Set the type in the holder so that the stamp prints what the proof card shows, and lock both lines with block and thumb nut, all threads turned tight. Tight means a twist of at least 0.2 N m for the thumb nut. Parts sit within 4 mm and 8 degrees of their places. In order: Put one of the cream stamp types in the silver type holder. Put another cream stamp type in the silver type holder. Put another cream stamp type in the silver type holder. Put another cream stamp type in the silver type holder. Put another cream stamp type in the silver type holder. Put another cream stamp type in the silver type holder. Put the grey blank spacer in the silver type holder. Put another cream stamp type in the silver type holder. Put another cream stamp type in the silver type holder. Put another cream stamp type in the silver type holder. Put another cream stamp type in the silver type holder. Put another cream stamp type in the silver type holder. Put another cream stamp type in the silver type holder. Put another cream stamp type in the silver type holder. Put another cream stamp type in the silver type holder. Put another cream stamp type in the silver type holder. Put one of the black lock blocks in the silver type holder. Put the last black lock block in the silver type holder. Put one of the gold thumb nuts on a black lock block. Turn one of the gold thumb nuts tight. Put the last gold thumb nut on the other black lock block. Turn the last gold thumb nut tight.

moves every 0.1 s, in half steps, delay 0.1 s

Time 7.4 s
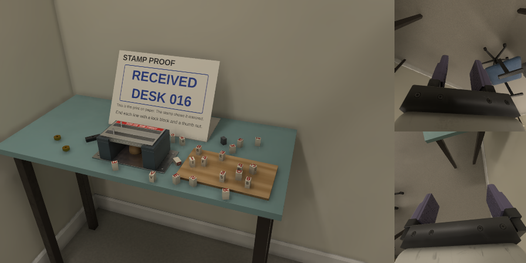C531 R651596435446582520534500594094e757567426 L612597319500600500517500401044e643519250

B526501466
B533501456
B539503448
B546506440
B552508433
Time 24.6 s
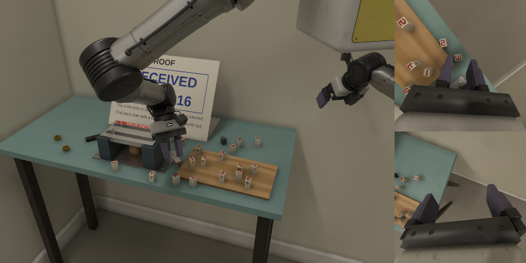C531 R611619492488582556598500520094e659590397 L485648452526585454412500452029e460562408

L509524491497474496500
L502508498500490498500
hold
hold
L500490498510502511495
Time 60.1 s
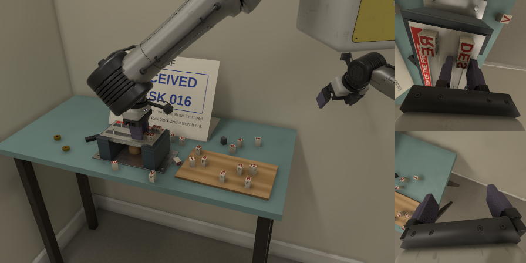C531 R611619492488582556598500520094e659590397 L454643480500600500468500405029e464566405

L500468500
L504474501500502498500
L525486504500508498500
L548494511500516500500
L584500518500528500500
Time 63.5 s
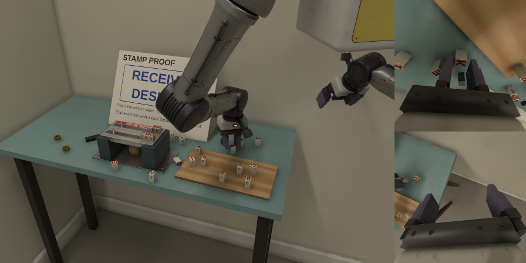C531 R611619492488582556598500520094e659590397 L531664496500600500403500478029e493591429

hold
hold
hold
hold
L496498499500498500495
L483486496500494500500
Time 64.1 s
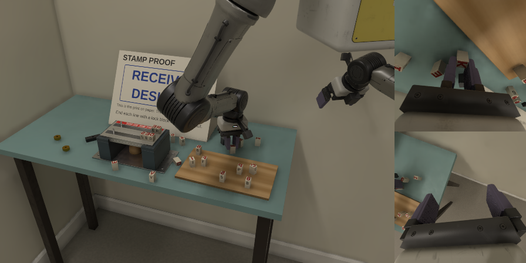C531 R611619492488582556598500520094e659590397 L531665497500600500403500478019e493591429

L462468491500486500500
L425440487500474500500
L394416481500464500500e421454455
L373398478500456500500e410438451
L367394475500454500500
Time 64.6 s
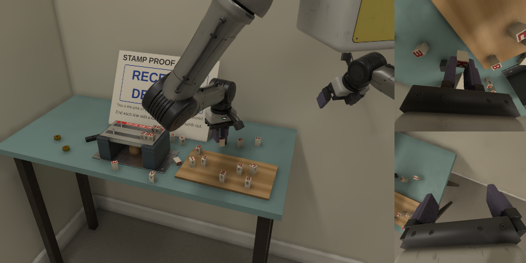C531 R611619492488582556598500520094e659590397 L517653494500600500408500461018e483585423

L367396475498452500500
L365402476498452500500
L367424475500452500500
L367448475500452500500
L367476475500452500500
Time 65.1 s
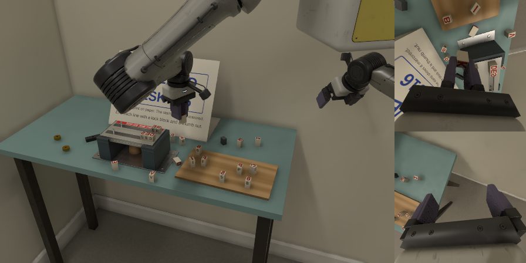C531 R611619492488582556598500520094e659590397 L483628488500600500432500427018e463566410

L369490477500454500500
L384500479500460500500
L407502484500468500500
L444508490500480500500
L473520494500490502500
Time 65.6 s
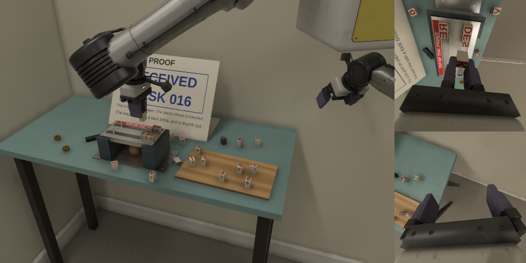C531 R611619492488582556598500520094e659590397 L455625482501600500461500408018e457556404

L493544497500496502500
L500562500
L502560502
L500544502
L500522500
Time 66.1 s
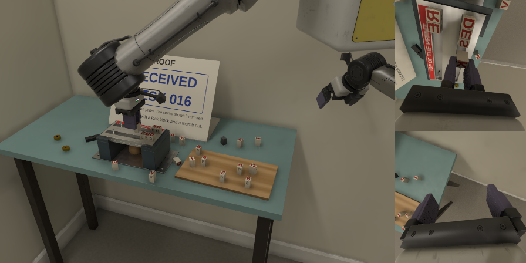C531 R611619492488582556598500520094e659590397 L449635481500600500468500405018e460562405

hold
hold
L500504498
L502508498
L504510497498500498500
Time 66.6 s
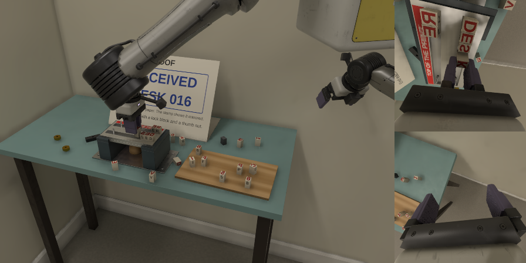C531 R611619492488582556598500520094e659590397 L449640481500600500468500405018e461564406

L502508500
L502506500500500500500
L502506500
hold
hold
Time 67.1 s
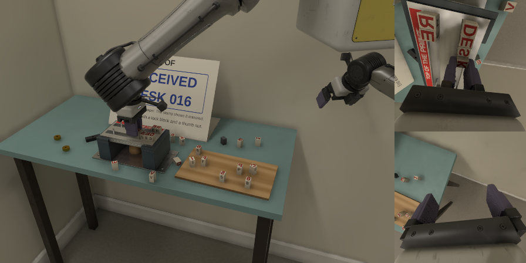C531 R611619492488582556598500520094e659590397 L450642481500600500468500405018e462565406

hold
L502504500
L506508497
L506508497
L504506497500500500511
hold
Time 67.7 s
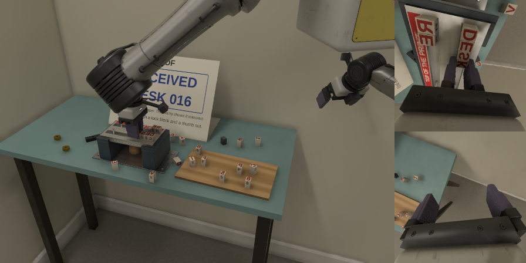C531 R611619492488582556598500520094e659590397 L451643481500600500468500405018e463565406

hold
hold
hold
hold
L498498502
L500486500
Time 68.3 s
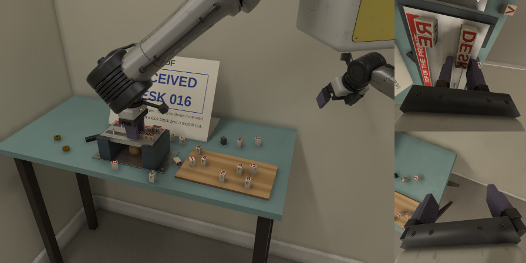C531 R611619492488582556598500520094e659590397 L451643481500600500468500405029e463566406

L500474500
L500468500
L504474501500504500500
L522484509500520500500
L545494516500542500500
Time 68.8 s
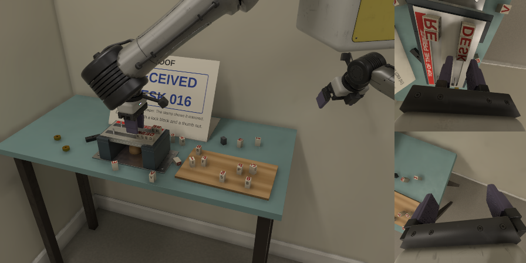C531 R611619492488582556598500520094e659590397 L451638481500600500467500406029e461563405

L577500527500572500500
L605502537500596500500
L620500543500610498500
L624500544500614498500
L622504542500614500500
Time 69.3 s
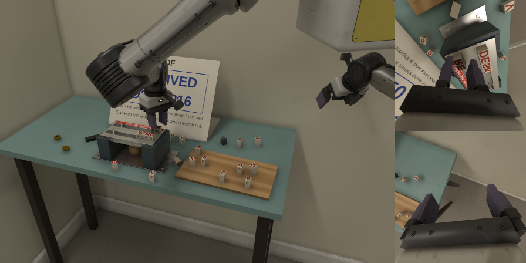C531 R611619492488582556598500520094e659590397 L472637488500600500416500446029e462565411

L622510542500614500500
L624532542500616498500
L622556542500614498500
L619580541500610500500
L611588538500602500500
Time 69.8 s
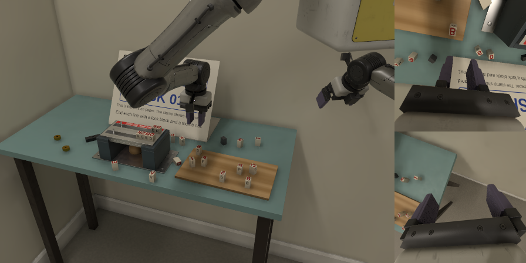C531 R611619492488582556598500520094e659590397 L503643499500600500410500544029e470574428

L585572530500578500500
L553546518502552500500
L523522507502526500500
hold
hold
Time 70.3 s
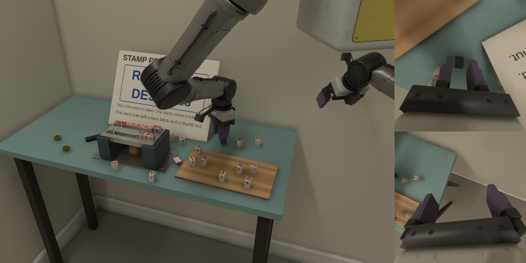C531 R611619492488582556598500520094e659590397 L522659506500600500452500588029e482581441

hold
L500506500500496500500
L500514500
L500526500500496500500
L500534500
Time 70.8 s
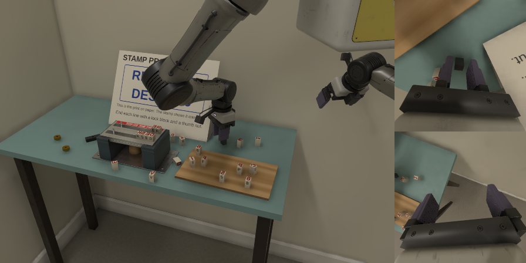C531 R611619492488582556598500520094e659590397 L522661506500600500451500587029e483582441

L500528500
L500514500500500500485
L500504500
hold
hold
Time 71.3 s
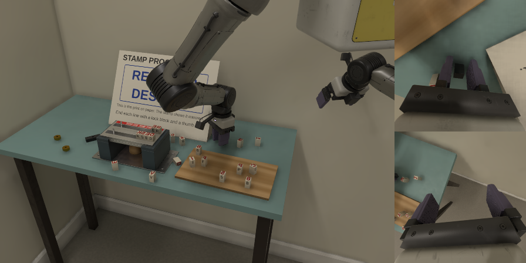C531 R611619492488582556598500520094e659590397 L522665506500600500450500587029e486583442

hold
hold
L498498500
L483486496500506500500
L464470489500512500495
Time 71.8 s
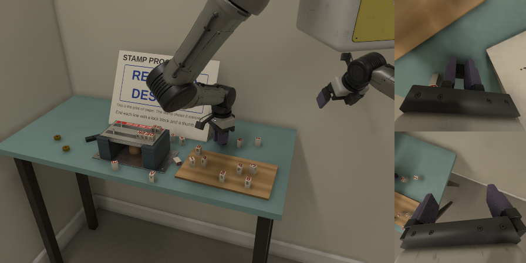C531 R611619492488582556598500520094e659590397 L522665506500600500450500587019e486583442

L428442480500522500500
L401418470500530500500
L380402465500536500500
L373396462498540500500
L373396462498542498500
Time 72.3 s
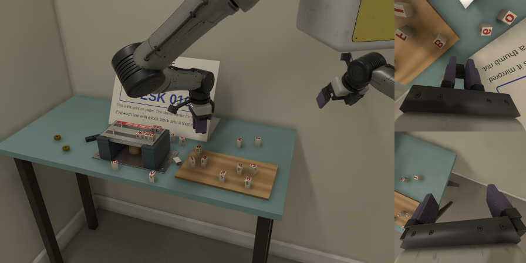C531 R611619492488582556598500520094e659590397 L500647499500600501473499596018e468570434

L373400462498540498500
L373420460500540500500
L373444462500540500500
L375472462500540500500
L377490464500540500500
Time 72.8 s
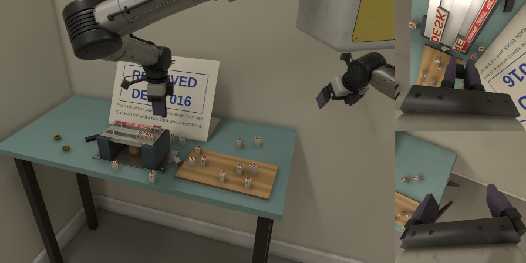C531 R611619492488582556598500520094e659590397 L467626489500600500509500600018e449543421

L394500467500534500500
L417502474500528500500
L449508485500516500500
L477520493500508502500
L496544499
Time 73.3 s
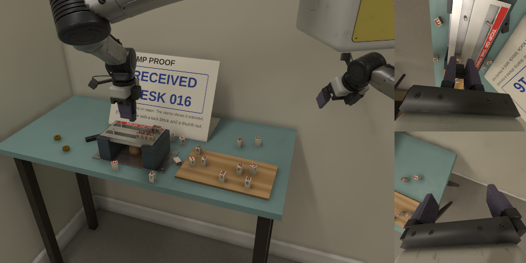C531 R611619492488582556598500520094e659590397 L446627483501600500531500595018e446534415

L502564498
L502560500
L500542500500500500500
L498520502
L500506500
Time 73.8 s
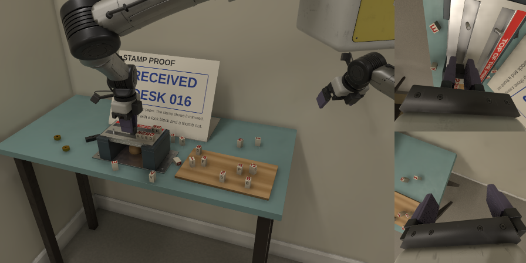C531 R611619492488582556598500520094e659590397 L446640482500600500532500595018e449542418

hold
hold
L500504500
L502508498
L504510497
L504508497
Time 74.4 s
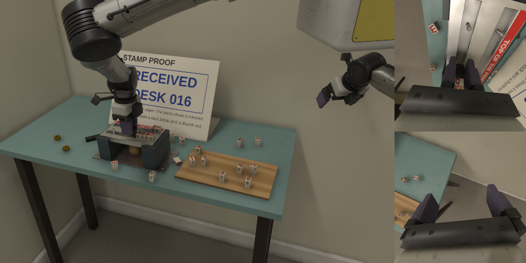C531 R611619492488582556598500520094e659590397 L446641482500600500532500595018e449543418

L502506500
L500506500
hold
hold
hold
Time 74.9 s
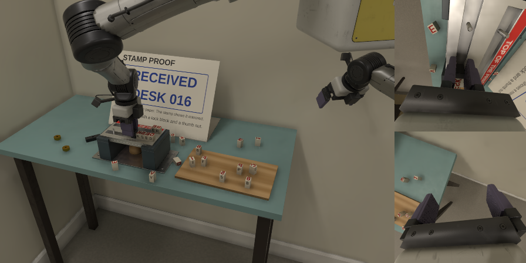C531 R611619492488582556598500520094e659590397 L446642482500600500532500595018e450544419

hold
hold
L502500498
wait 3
L504504497
L506508497
L506510497
L504508497500500500510
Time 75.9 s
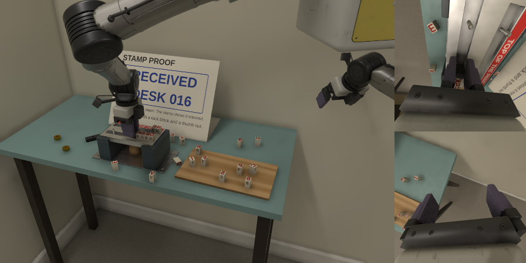C531 R611619492488582556598500520094e659590397 L447643482500600500532500595018e450545418

L502504498500500500508
hold
hold
L500496500
L498486500
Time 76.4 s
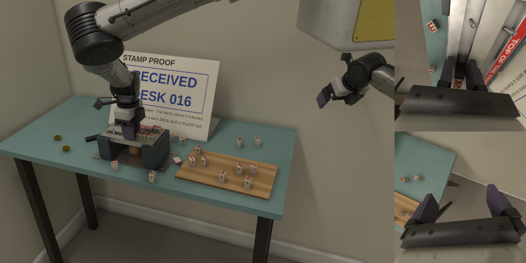C531 R611619492488582556598500520094e659590397 L447644481500600500532500595026e450545419

L498472500
L500450502
L503436504500498500500
L507444509500484500500
L517466518500464500500
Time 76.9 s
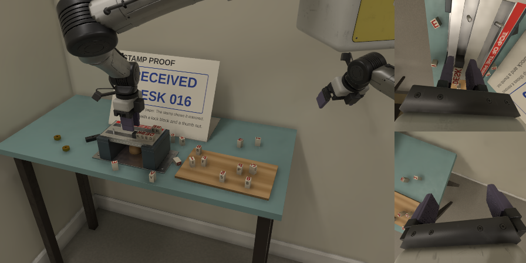C531 R611619492488582556598500520094e659590397 L448635482500600500532500595026e447539416

L535486531500436498500
L549496543500414498500
L556500552500398500500e514536536
L557502556500392500500e518542538
L557516556500388500500
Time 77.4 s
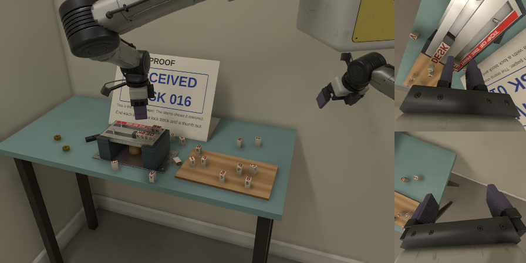C531 R611619492488582556598500520094e659590397 L457630490500600500473500596026e449542420

L559536554500388500500
L561564554500388500500
L559584554500392500500
L553594547500402500500
L544590538500418500500
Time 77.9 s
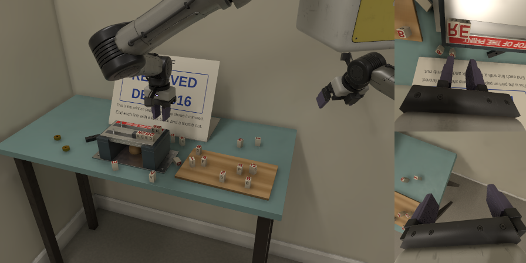C531 R611619492488582556598500520094e659590397 L470639503500600500408500540026e459561431

L528570524500446500500
L512546512500472500500
L501520506
hold
hold
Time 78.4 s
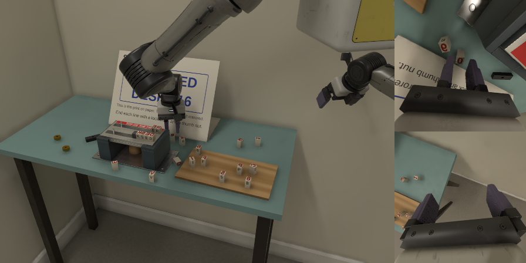C531 R611619492488582556598500520094e659590397 L478657510501600499401500489026e471573439

hold
L499506508500508502500
L500514514500516500500
L502528514
L501538506
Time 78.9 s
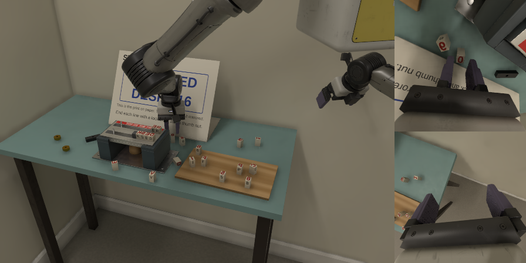C531 R611619492488582556598500520094e659590397 L478659512500600500400500496026e472573441

L500532500
L500516500502500502484
hold
L498500498500500500500
hold
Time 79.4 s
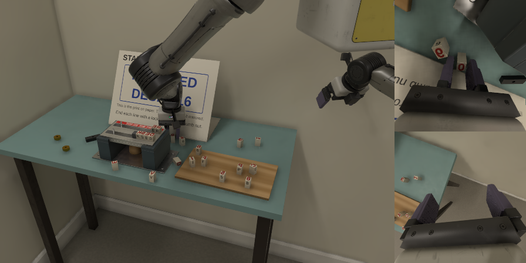C531 R611619492488582556598500520094e659590397 L478664513500600500400500496026e476576443

L500500500
hold
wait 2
L498498500500498500495
L491486497500488500500
L481470493500470500500
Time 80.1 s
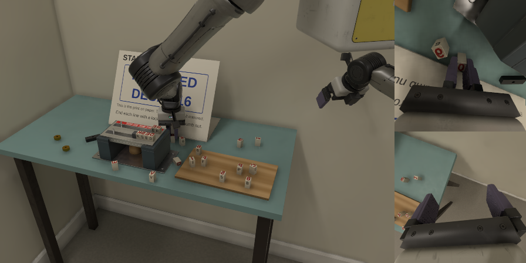C531 R611619492488582556598500520094e659590397 L478664513500600500400500496014e476575443

L461444486500442500500
L446422480500418500500e453466456
L434404476500400500500e446458451
L429400474500394500500
L429404474500390498500
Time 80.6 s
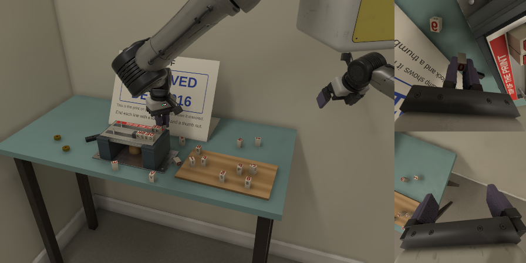C531 R611619492488582556598500520094e659590397 L467649509500600500417500444014e466569434

L429416472500390498500
L429442474500390500500
L429468474498390500500
L431488474498388500500
L429498472500388500500e498498486
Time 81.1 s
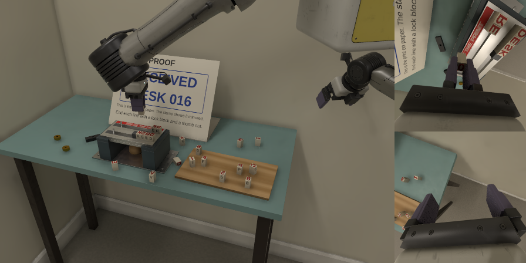C531 R611619492488582556598500520094e659590397 L449630502500600500500500400014e459562424

L429506474500390500500e500500490
L429512474500394500500
L438522477500402502500
L446530480500416502500
L465538485500442502500
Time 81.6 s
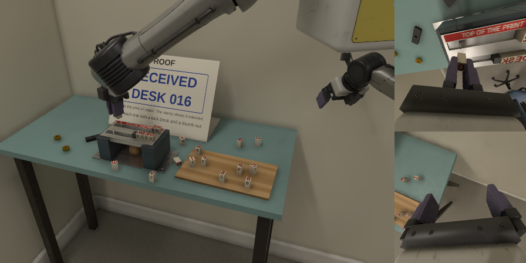C531 R611619492488582556598500520094e659590397 L432632495501600500582499443014e460563422

L481540493500470500500
L494528499500488502500
L498514500
hold
hold
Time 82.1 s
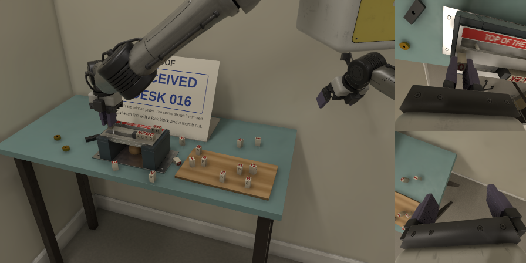C531 R611619492488582556598500520094e659590397 L427640493500600500595500468014e463567425

hold
hold
L500500500
L500500500500500500511
hold
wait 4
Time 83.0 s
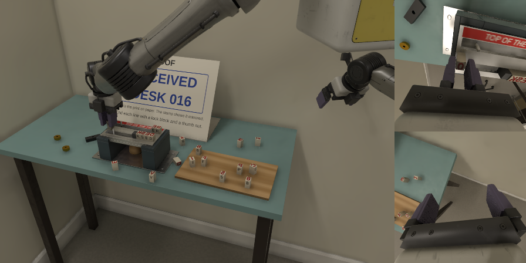C531 R611619492488582556598500520094e659590397 L426640493500600500595500468025e463567425

L500494500
L500482500
L500466500500504500500
L500454500500510500500
L498458502500528498504
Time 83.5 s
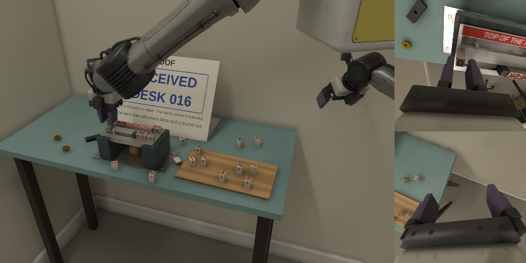C531 R611619492488582556598500520094e659590397 L426638493500600500595500468025e462566424

L497476505500554498500
L495492507500578500500
L495498507500596500500
L493500505500604500500
L495500507500608500500
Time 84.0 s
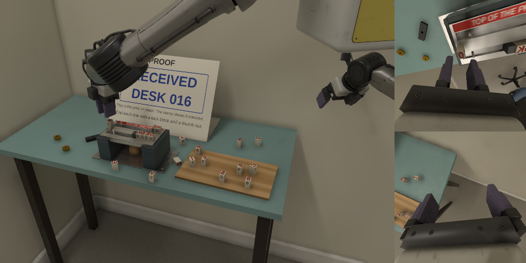C531 R611619492488582556598500520094e659590397 L426631494500600500565500424029e459561423

L495500507500606500500
L495502507500602500500
L495508505500584500500e494488513
L496516503500560500500
L498516502500532500500
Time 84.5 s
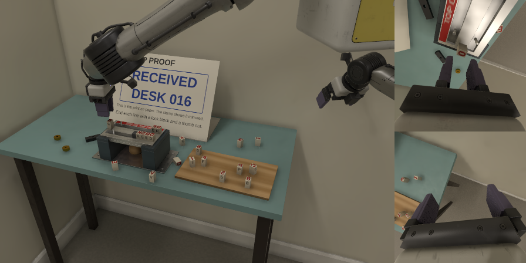C531 R611619492488582556598500520094e659590397 L424631496500600500482500402029e457558426

L500512502500514500500
hold
hold
hold
L500506498500498500500
